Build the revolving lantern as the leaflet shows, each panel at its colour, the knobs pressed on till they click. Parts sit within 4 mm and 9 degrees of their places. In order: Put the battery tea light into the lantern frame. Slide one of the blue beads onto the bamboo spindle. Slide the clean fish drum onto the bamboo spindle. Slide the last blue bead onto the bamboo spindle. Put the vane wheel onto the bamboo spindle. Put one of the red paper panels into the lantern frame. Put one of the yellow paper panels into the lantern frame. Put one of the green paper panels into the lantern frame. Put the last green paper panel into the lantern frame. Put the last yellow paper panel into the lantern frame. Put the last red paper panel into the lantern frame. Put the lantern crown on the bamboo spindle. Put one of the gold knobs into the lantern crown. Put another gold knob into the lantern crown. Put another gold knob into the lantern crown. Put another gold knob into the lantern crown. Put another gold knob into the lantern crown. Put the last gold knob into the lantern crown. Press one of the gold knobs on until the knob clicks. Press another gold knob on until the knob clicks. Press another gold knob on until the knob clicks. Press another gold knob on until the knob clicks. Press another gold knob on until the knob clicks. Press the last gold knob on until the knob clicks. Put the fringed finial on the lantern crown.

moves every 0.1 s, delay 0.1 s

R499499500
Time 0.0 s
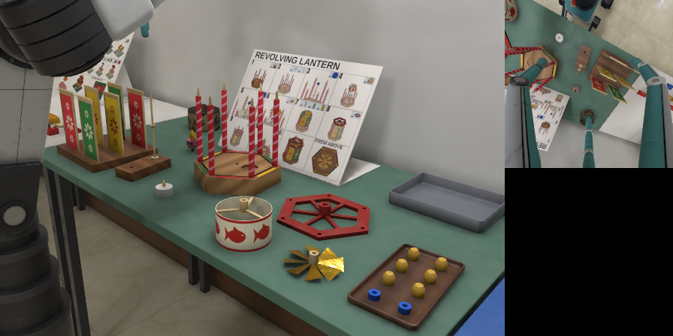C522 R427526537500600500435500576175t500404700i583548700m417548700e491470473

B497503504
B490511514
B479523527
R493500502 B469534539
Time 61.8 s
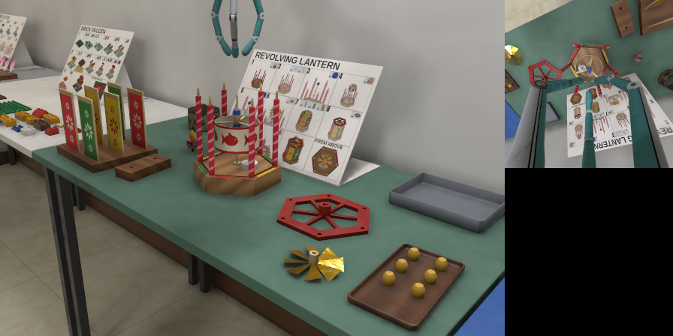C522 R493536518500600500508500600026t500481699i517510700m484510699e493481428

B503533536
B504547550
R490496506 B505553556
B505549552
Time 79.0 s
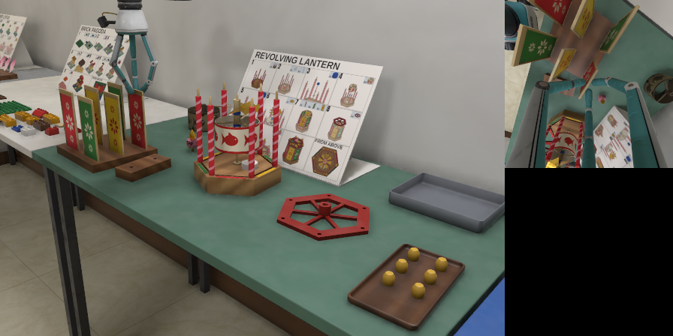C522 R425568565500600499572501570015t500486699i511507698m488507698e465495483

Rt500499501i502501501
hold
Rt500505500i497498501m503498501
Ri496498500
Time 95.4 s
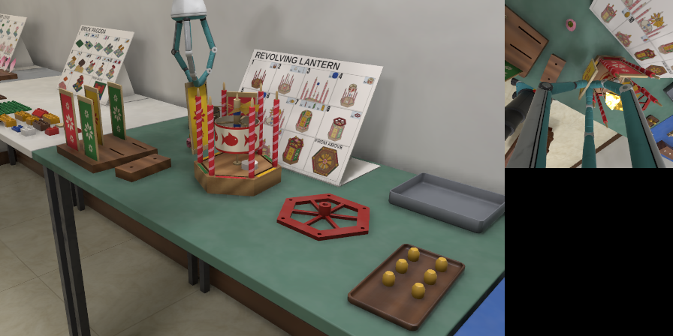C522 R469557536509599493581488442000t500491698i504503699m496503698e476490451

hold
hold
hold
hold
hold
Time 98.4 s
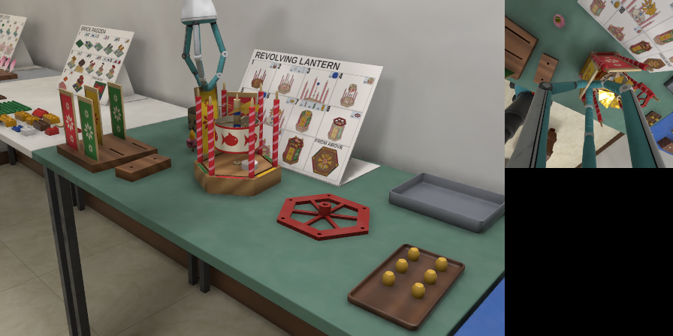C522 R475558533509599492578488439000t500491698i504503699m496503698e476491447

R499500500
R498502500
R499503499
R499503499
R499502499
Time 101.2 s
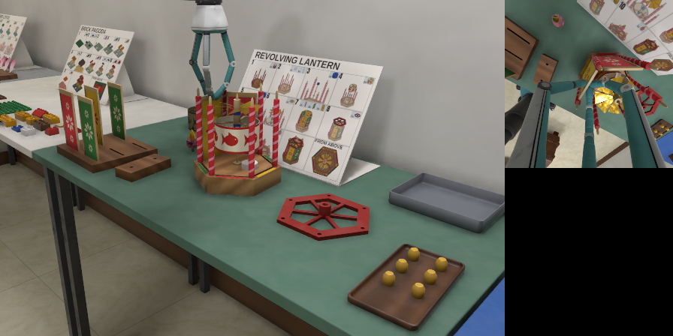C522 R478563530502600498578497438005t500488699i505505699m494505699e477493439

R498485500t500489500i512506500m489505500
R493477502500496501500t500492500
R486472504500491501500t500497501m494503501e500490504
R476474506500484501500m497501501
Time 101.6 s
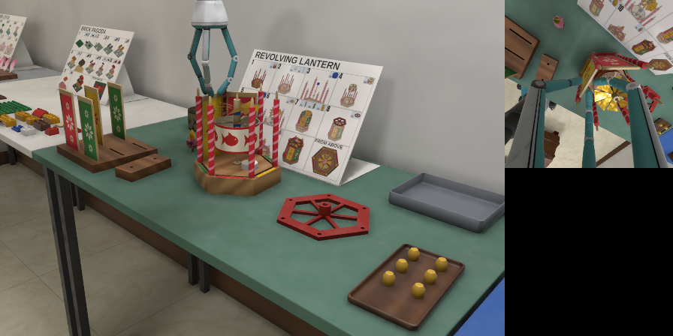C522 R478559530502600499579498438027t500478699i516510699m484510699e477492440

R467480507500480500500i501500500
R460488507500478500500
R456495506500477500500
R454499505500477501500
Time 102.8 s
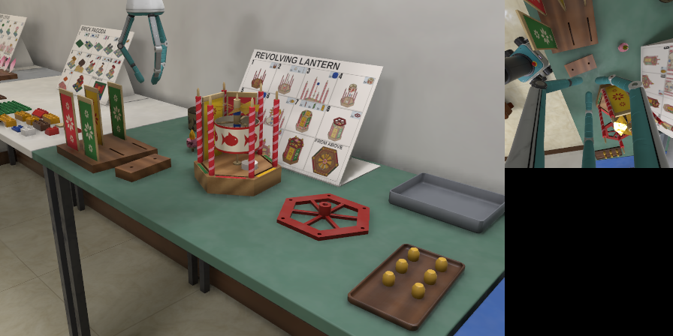C522 R439554537501600500600499507030t500479700i518511699m482511700e475490454

R452504504500477500500
R452504504500477500500
R452504504500477501500
R452505504500476501500
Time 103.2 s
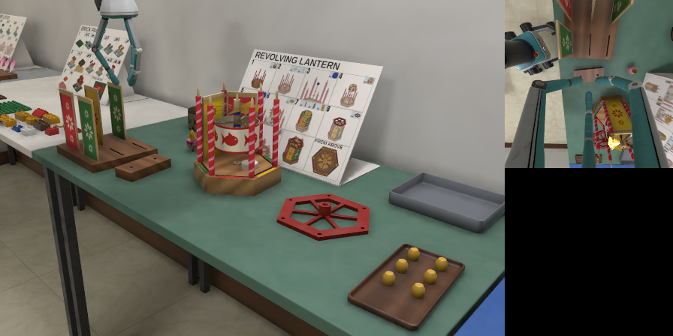C522 R424556539501600500594499533030t500479700i518511699m482511700e473489463

R453506504500477501500
R455508504500478501500e490502526
R458508503500480501500
R467508502500484500500
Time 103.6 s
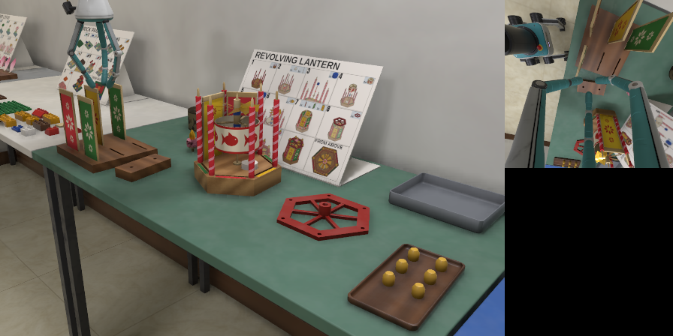C522 R409558540500600500582500557030t500479700i518511699m482511700e469490473

R476506501501489500500
R487504501501494500500
R493501500
hold
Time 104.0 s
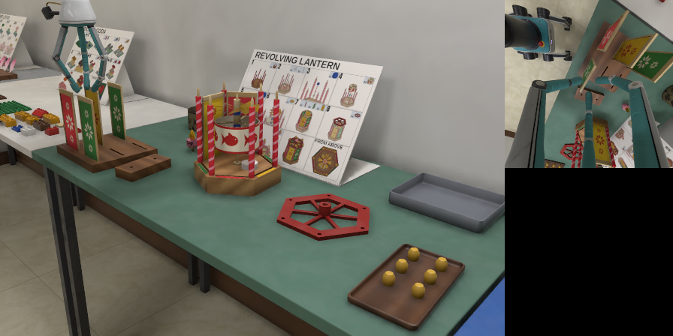C522 R400561541500600500573500569030t500479700i518511699m482511700e467491479

hold
R499499499
hold
hold
hold
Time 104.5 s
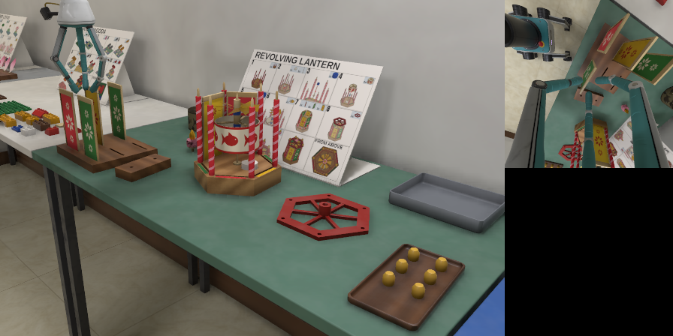C522 R399561541500600500572500569030t500479700i518511699m482511700e467491479

hold
R499507500t500505500i496497500m505497500
R500515499500499500500
R500519499t500505500
R500517499t500504499i496498499m504498499
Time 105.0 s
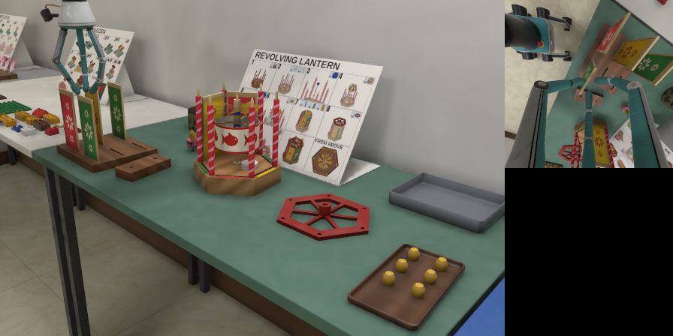C522 R399563541500600500572500569022t500483700i515509699m485508700e467492479

R499510499500500500500t500508497i490495497m510494496
Rt500499500i499500500m500501500
Rt500497501m497502501
Rt500496502i505502502m494503502
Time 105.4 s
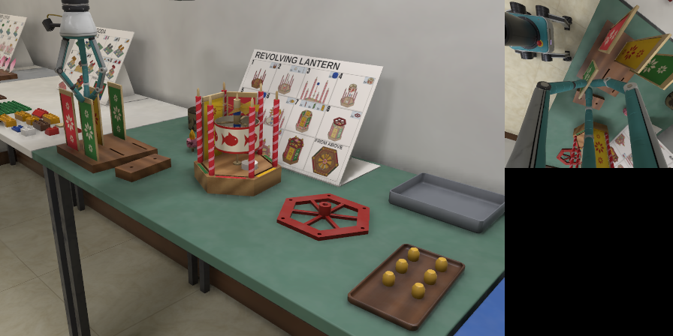C522 R400568541500600500572500570008t500488698i508505698m492505698e467495479

Rm498501501
hold
Rt500506500i496498500m504497500
Rm505497500
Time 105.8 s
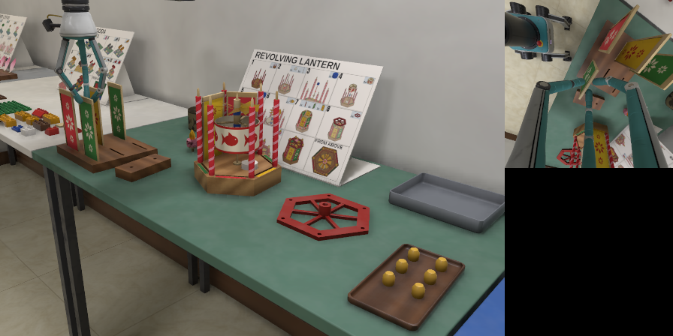C522 R400568541500600500572500570018t500484700i513507699m487508700e467495479

Rt500506500i496498500m505497500
Rt500506500i496497500m505497500
Rt500501499i496497500m501499499
Ri495497500m500499499
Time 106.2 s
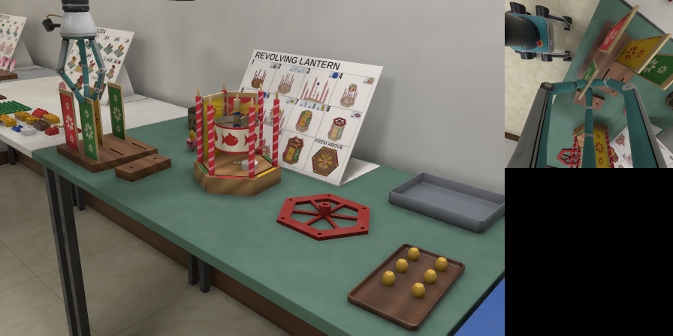C522 R400568541500600500572500570009t500490700i509506700m491506700e467495479

Ri494496499
Rt500508498i495496498m507496498
Rt500517494i487491493m517490493
Rt500523491i479486488m524485488
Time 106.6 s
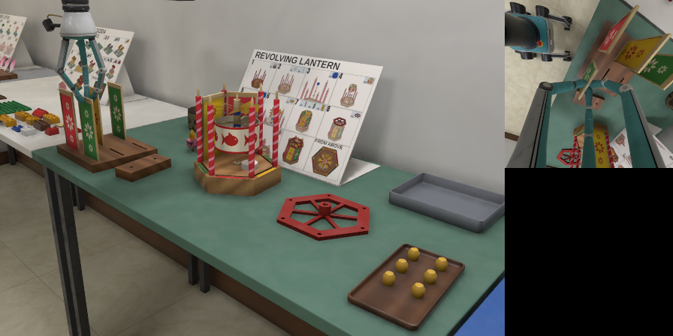C522 R400568541500600500572500570005t500490700i505504700m492505699e467495479

R499496500t500523491i478484487m522484488
R499490500t500522491i478483487
R500483500t500521492m521484489
R501478499i479483488
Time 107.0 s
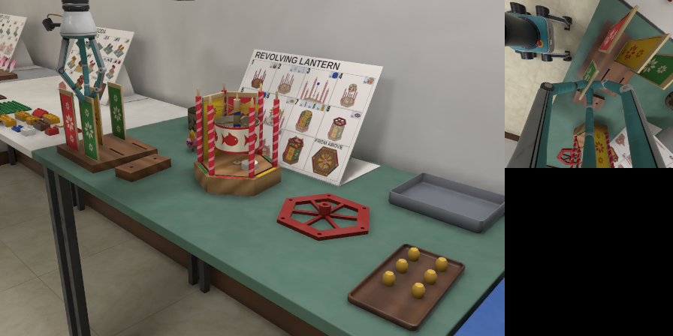C522 R400567541500600500572500570000t500492699i504504699m496505698e467494479

R507476495500501499500
R518476489500503499500m520483489
R531479483501506498500
R544484476501508498500i480482488
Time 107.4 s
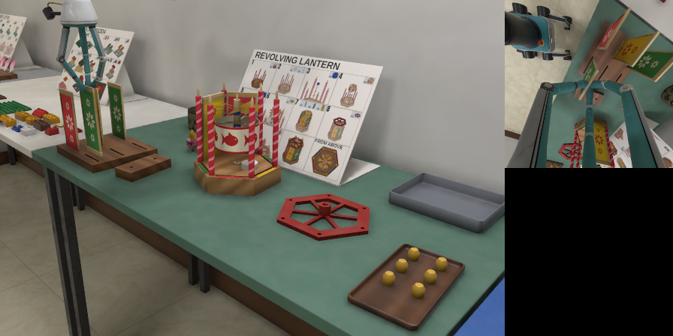C522 R402560540500600500573500569000t500492699i504504699m496504698e468491477

R553490472501509497500e520495443
R557494470501510497500
R558496469501510497500m519482489
R558497469501510497500
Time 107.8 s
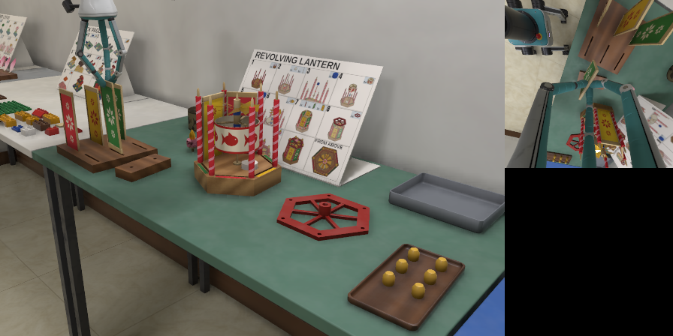C522 R418556532503600502579497562000t500492699i504504699m496504698e474489460

R559498469501510497500i480481488
R559499469501510497500
R559499469501510496500
R559499469502510496500t500522491i477486487m523486488
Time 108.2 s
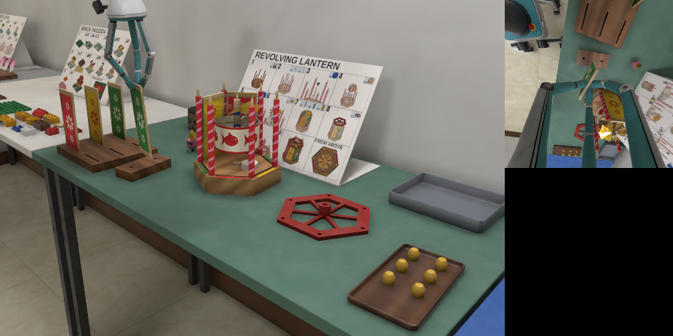C522 R436556523505600502584494553000t500492699i504504699m496504698e477491439

R558500471502510497500
R555501474502509497500
R547501480501507497500
R535501486501505498500
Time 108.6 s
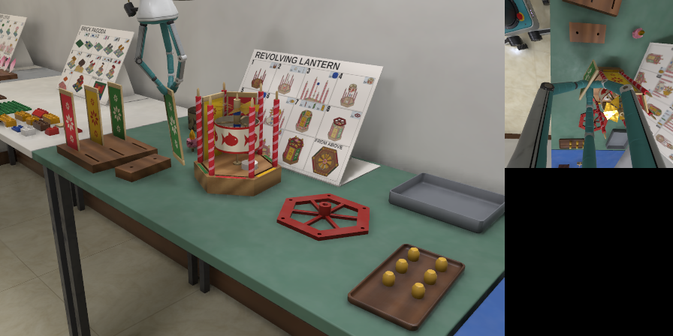C522 R458556512509600504590490542000t500492699i504504699m496504698e476492421

R521501492
hold
R502499499500501499500
hold
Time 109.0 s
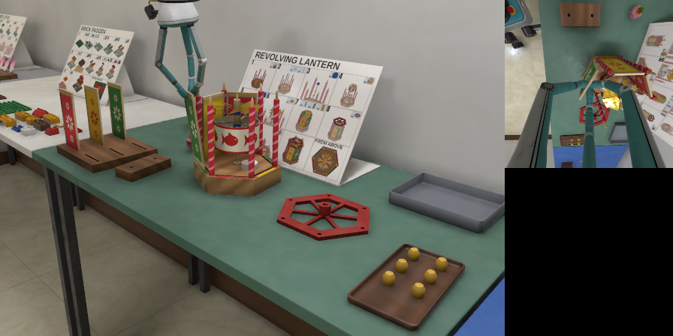C522 R467557509510599504592489538000t500492699i504504699m496504698e474492415

R499499500500500499500
hold
hold
R498498499
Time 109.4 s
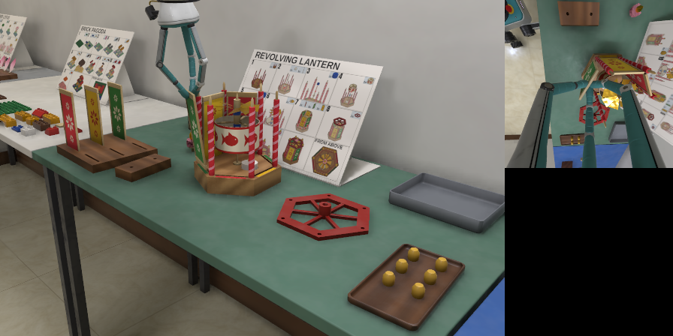C522 R468557509511599504592488538000t500492699i504504699m496504698e474493415

hold
Ri478484487m522484488
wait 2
R501501501
R503502502500501500500
R505503503
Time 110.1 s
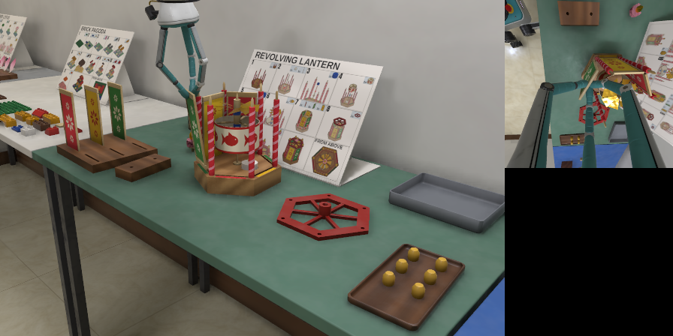C522 R468557509511599504592488538000t500492699i504504699m496504698e474493415

R505502503
R503501502
R501500501
hold
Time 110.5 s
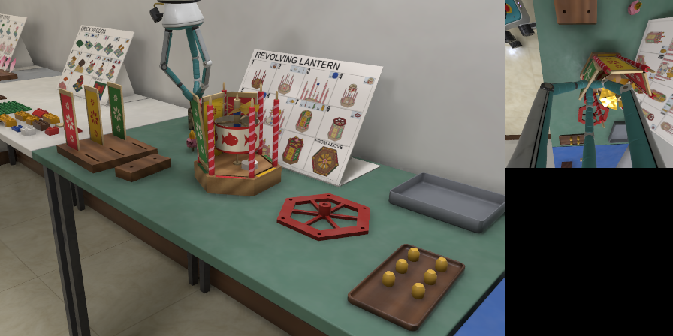C522 R470558509511599504592488537000t500492699i504504699m496504698e475493416

hold
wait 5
R498500499
R498502499
R499504499
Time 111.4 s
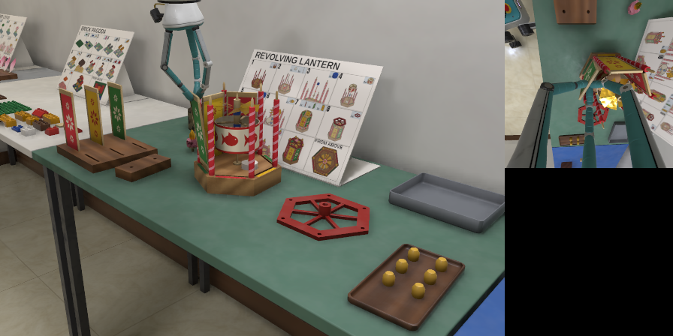C522 R470559510511599504592488537000t500492699i504504699m496504698e475493416

R499505500
hold
hold
hold
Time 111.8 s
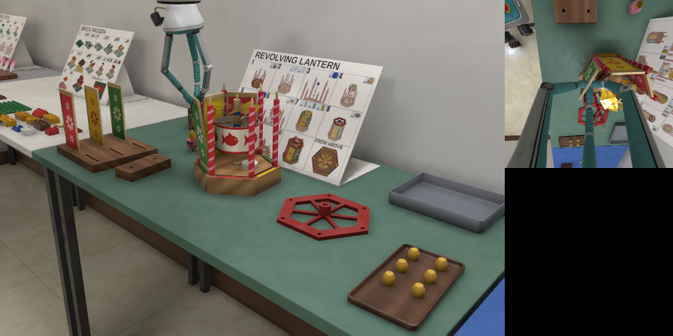C522 R470560510511599504592488537000t500492699i504504699m496504698e475493416

hold
R501499500500500501500
R504500501499500503500
R508501502498500505500
R510501503498500507500
R511502504498500508500
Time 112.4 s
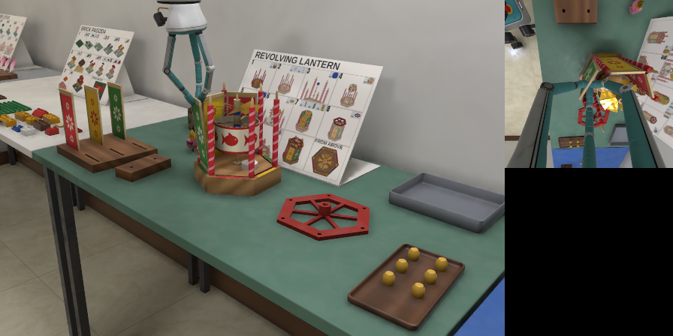C522 R471561510509600503592491537000t500492699i504504699m496504698e475493416

R511502504498500507500
R508503503498499505500
R505504501
R502503500499500501500
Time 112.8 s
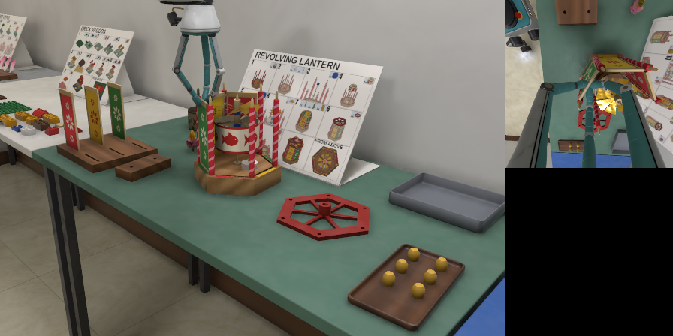C522 R474562511501600501593499537000t500492699i504504699m496504698e475493419

hold
hold
hold
hold
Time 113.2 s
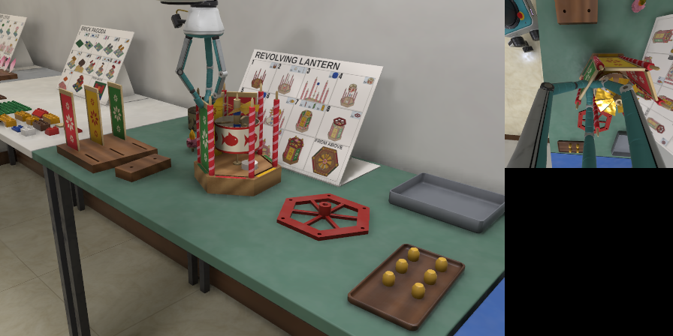C522 R475563511499600500593501537000t500492699i504504699m496504698e475493419

R498498499t500511496i488492494m512492495
Rt500501500i500500501m500500501
Rt500499500i501500500m499500500
Rt500498500i501500500m499500500
Rt500498499i501500499m498500499
R499497500t500498499i502501499m498501499
R499491500t500492500i509504500m492504500
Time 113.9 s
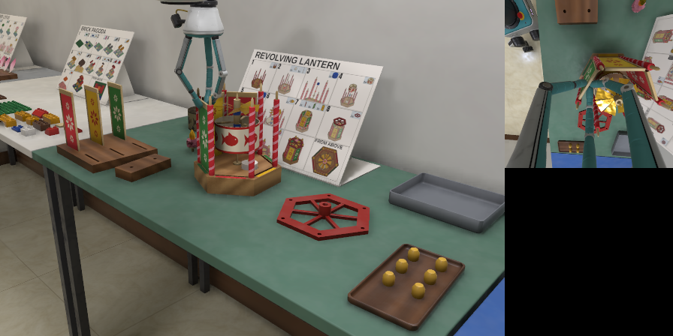C522 R475563511499600500593501537006t500489699i506506700m494506699e475493419

R498483501t500489501i512505501m489505501
R492471507500499500500t500493501e502493507
R485463515500498500500i505502500m495502500e503489516
R473465528500496500500
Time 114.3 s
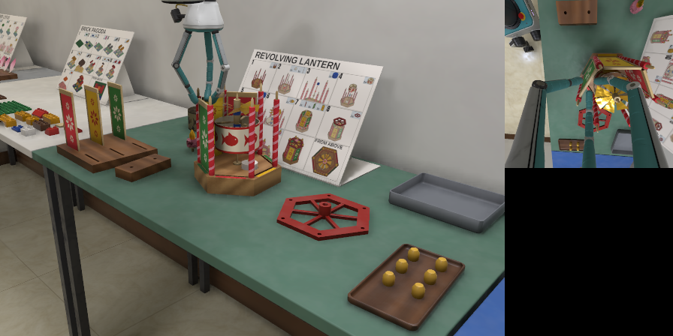C522 R475559512499600500593501538028t500479700i517510700m484510699e475493420

R463475538500495500500m499500500
R454488546500493500500
R450496550500492500500
R448502551500492500500
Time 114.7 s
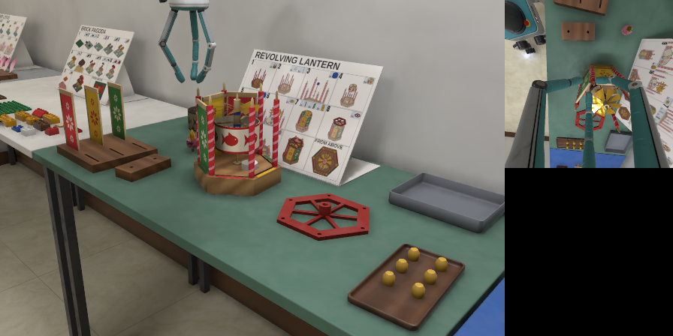C522 R465550523499600500591501542030t500479700i519511700m482511699e477489432

R448505552500492500500
R447507552501492500500
R447507552501492500500e487498559
R447507551501492500500
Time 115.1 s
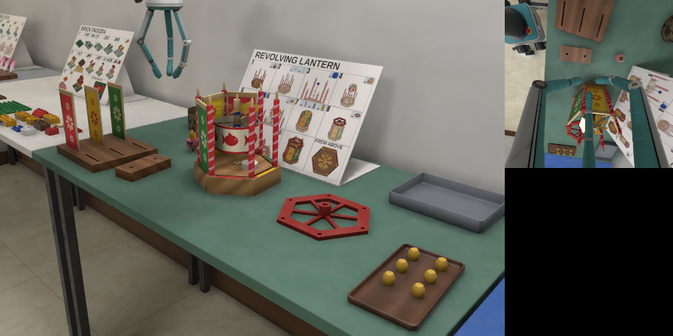C522 R449552540499600499586501551030t500479700i519511700m482511699e475489453

R447507551501492500500
R447508551501492500500
R448509551500492500500
R448508551501492500500
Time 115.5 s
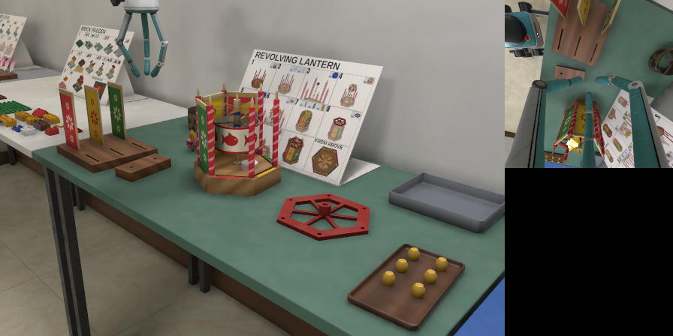C522 R434554555499600500582501557030t500479700i519511700m482511699e469488474

R448509551501492500500e466503555
R450510549501493499500
R454511545501493499500
R464510535
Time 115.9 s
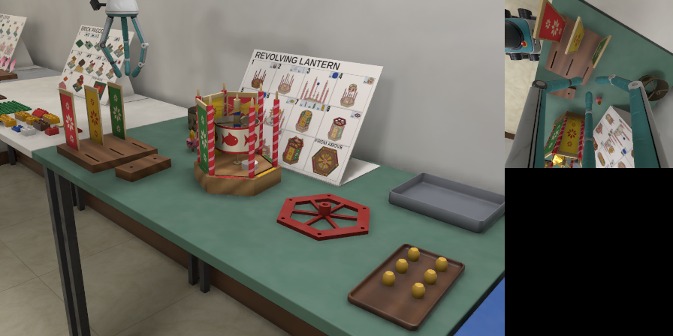C522 R416558575499600499576501565030t500479700i519511700m482511699e458489493

R474509523501496500500
R486505512
hold
hold
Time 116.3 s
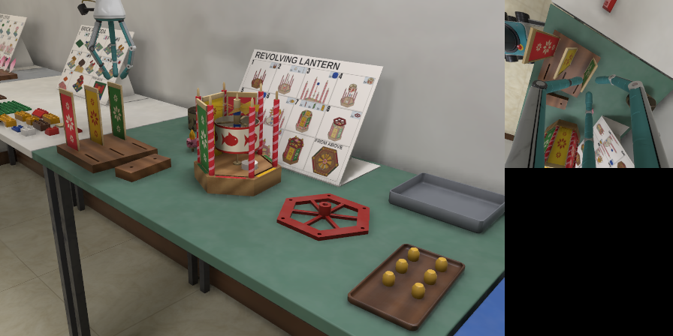C522 R406561585500600500572500569030t500479700i519511700m482511699e450491503

hold
hold
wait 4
R499507499t500506500i495497500m504498500
R499514499
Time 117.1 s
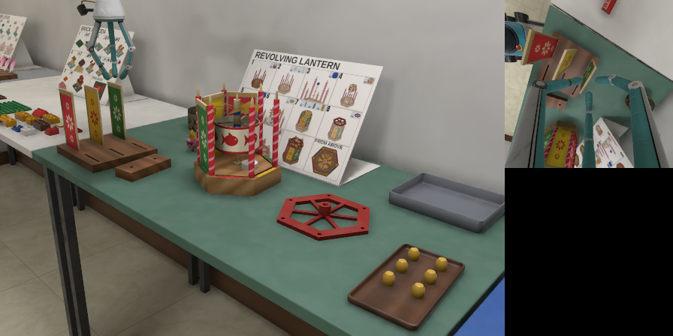C522 R406561585500600500572500569030t500479700i519511700m482511699e449491504

R499519499m504498500
R499516499t500504499i496498499m504498499
R499509499t500500499i499499500m501499500
Rt500499500
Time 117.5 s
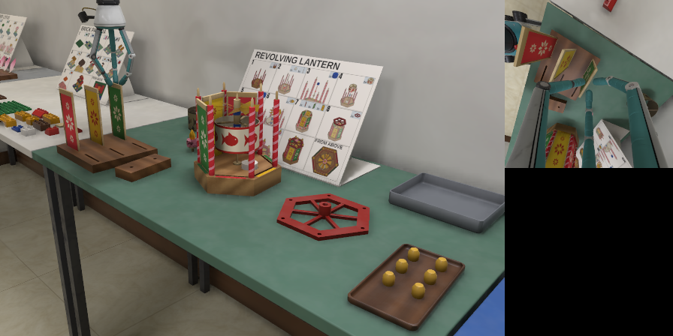C522 R406567585500600500572500569018t500485700i513508699m486508699e449494504

hold
hold
hold
Rt500505500i496497500m504498500
hold
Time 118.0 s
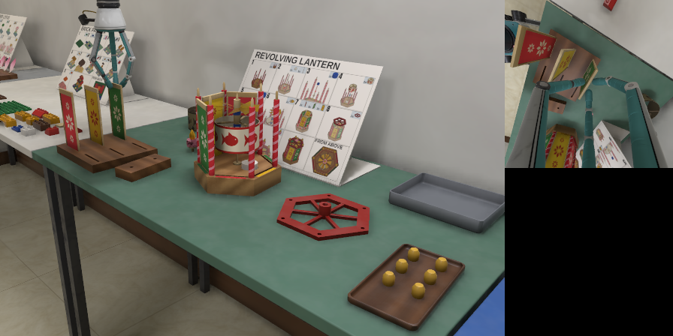C522 R406568585500600500572500569018t500485700i513507700m487508699e450495503

Rt500505500i495498500m504498500
Rt500505500i495498500m504498500
Rt500501500i499500500
Rm504497500
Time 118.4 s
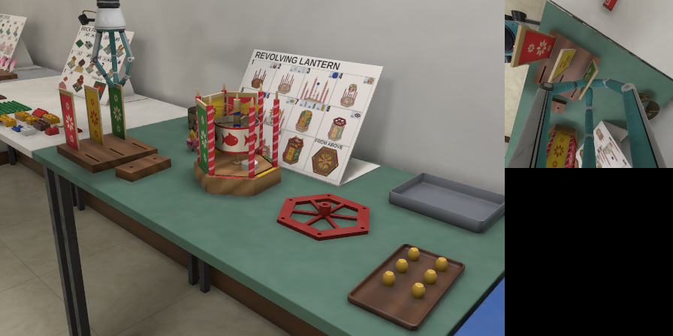C522 R406568585500600500572500569008t500490700i508506700m491506699e450495503

Rm504497500
Rm504497500
Rt500503499i498498499m502498499
Rt500511496i489493495m510493495
Rt500518493i480488491m519488490
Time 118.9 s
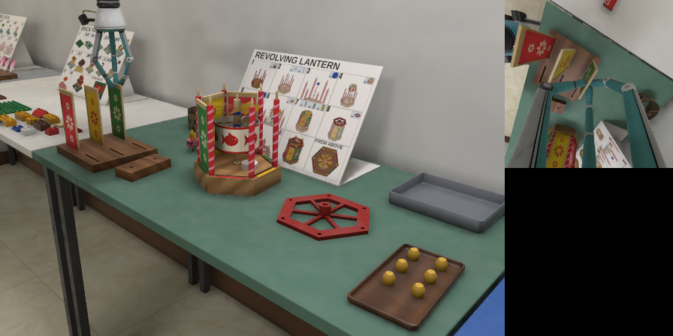C522 R406568585500600500572500569006t500489700i508505700m495504700e450495503

Rt500522491i476485488m525484487
R498496499
R498490499m523484487
R500482499t500520492
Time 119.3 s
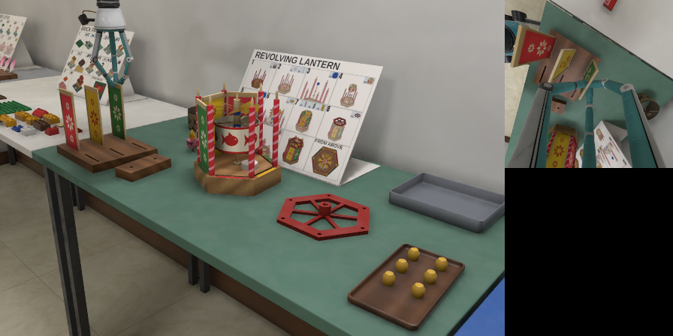C522 R406568585500600500572500569000t500492699i504504698m496504699e450495503

R503475499e501486499
R513471496
R526470492499501501500
R542473486499502501500
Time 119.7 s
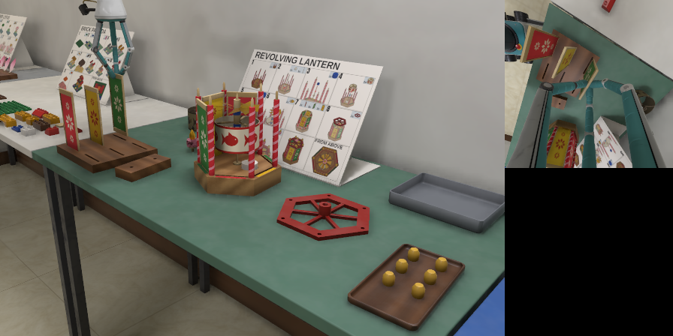C522 R408560585500600500572500569000t500491699i504504698m496504699e450491503

R555476483499503502500
R564479480499503502500
R567482479499503502500e525494466
R569484478498503501500e522494467
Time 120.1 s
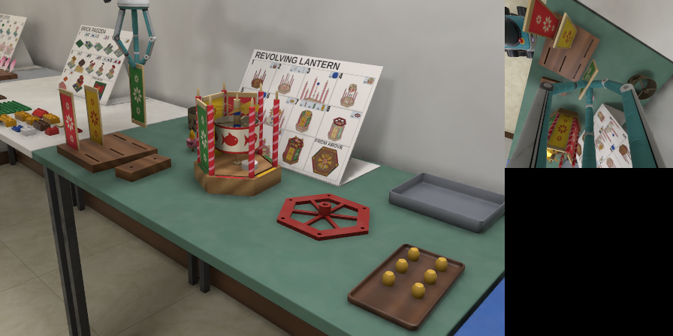C522 R423553580498600500574502567000t500491699i504504698m496504699e457488494

R569484479499503501500e519493470
R568486479499503501500
R569488479499503501500
R569492478499503501500
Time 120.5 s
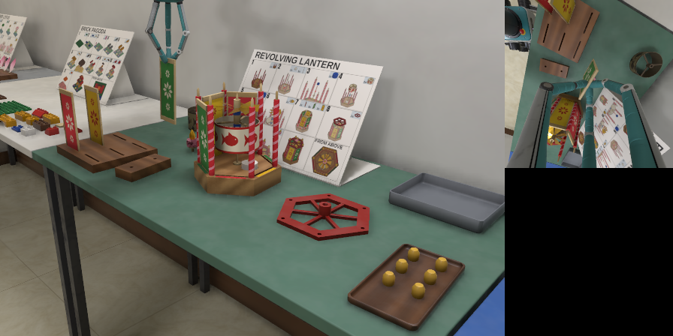C522 R449548572495600498576505564000t500491699i504504698m496504699e464486483

R570496478499503501500
R570500478499503501500e509502482
R569503478499503501500e507502487
R569505478499503501500e504502491
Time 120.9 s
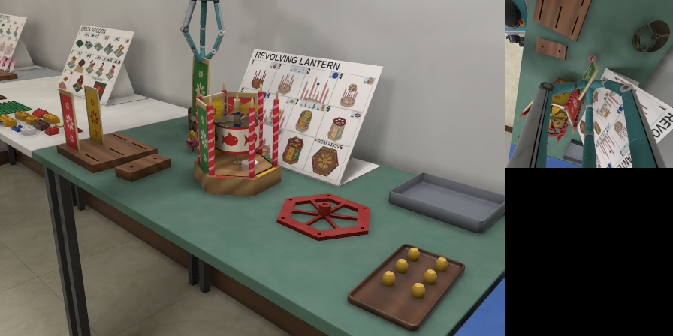C522 R472547564493600497578507562000t500491699i504504698m496504699e468487475

R569506477499504501500e502503494
R568507475499504501500e501503500
R566510472498505500500e499504501
R563510467498507500500e501504500
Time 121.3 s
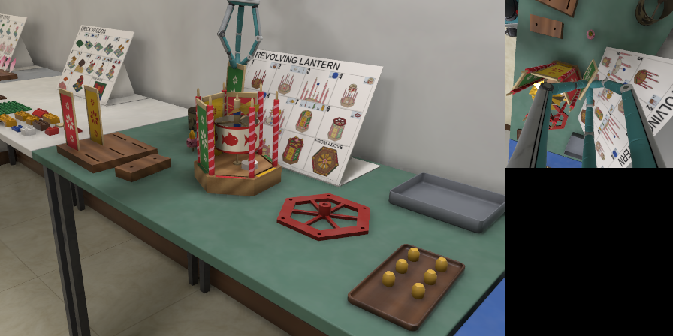C522 R495550557491600497581509558000t500491699i504504698m496504699e469487472

R557509459498510500500e504504492
R548509449498513500500e509505481
R539510444498514500500
R528510449498513500500
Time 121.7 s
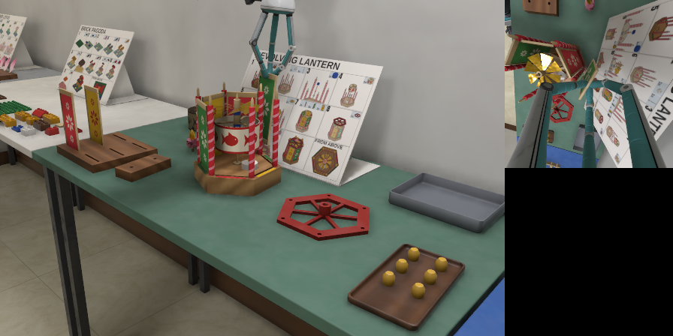C522 R512553545490599495586511550000t500491699i504504698m496504699e471488469

R516508460498510500500
R507505474499507500500
hold
hold
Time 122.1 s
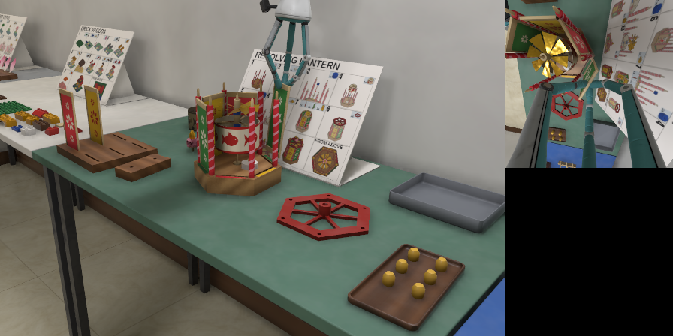C522 R520557530489599495592512538000t500491699i504504698m496504699e474490458

hold
hold
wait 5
R494501496
R491503494
